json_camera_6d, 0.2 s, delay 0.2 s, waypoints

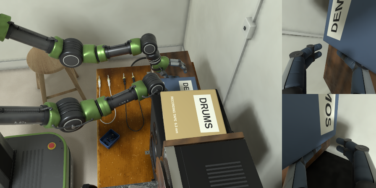R 205 72 1355, 86 29 43, 51 -63 -59, 39, tips 0 -29 146, 12 27 147, -12 27 147. L 191 -100 1487, 86 34 38, -51 63 59, 39, tips 0 29 146, 12 -27 147, -12 -27 147. Camera 1291, 0 -61 -79
{"right": {"position": [0.205, 0.072, 1.355], "rotation": [-0.097, -0.721, 0.686, 0.506, -0.630, -0.590], "gripper": 0.039, "thumb": [0.000, -0.029, 0.146], "index": [0.012, 0.027, 0.147], "middle": [-0.012, 0.027, 0.147]}, "left": {"position": [0.191, -0.100, 1.487], "rotation": [0.035, 0.701, -0.712, -0.509, 0.626, 0.591], "gripper": 0.039, "thumb": [0.000, 0.029, 0.146], "index": [0.012, -0.027, 0.147], "middle": [-0.012, -0.027, 0.147]}}

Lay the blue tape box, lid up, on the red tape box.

{"right": {"position": [0.166, 0.064, 1.305], "rotation": [-0.089, -0.723, 0.685, 0.505, -0.626, -0.594], "gripper": 0.119, "thumb": [0.000, -0.070, 0.146], "index": [0.012, 0.069, 0.147], "middle": [-0.012, 0.069, 0.147]}, "left": {"position": [0.150, -0.142, 1.464], "rotation": [0.041, 0.699, -0.714, -0.507, 0.631, 0.587], "gripper": 0.119, "thumb": [0.000, 0.072, 0.145], "index": [0.012, -0.068, 0.147], "middle": [-0.012, -0.068, 0.147]}}
